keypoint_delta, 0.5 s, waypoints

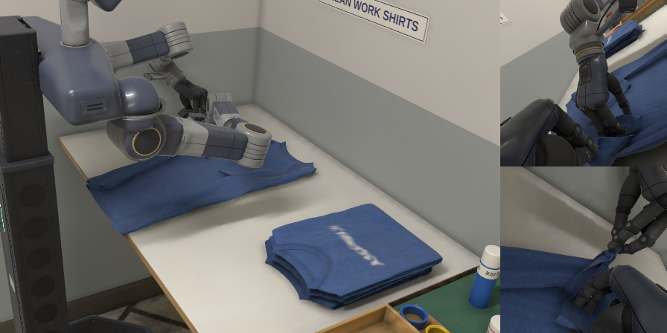R -83 874 1709, 0 100 0, -23 0 97, 26, tips 15 26 124, 24 66 125, 6 67 125, -10 40 66, -22 39 60. L -117 810 1803, 30 93 -22, -74 37 55, 0, tips 15 -46 124, 24 -46 124, 6 -49 126, -10 -43 56, -22 -42 51. Base. Camera 1692, 3 47 88, 100 -7 0

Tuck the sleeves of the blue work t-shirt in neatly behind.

R499501508496500510504501481t500507500i500490499m500492500r500500500l500500500 L500500500500500500500500500t505465479i494516492m498520487r500500500l501501501 B500500500
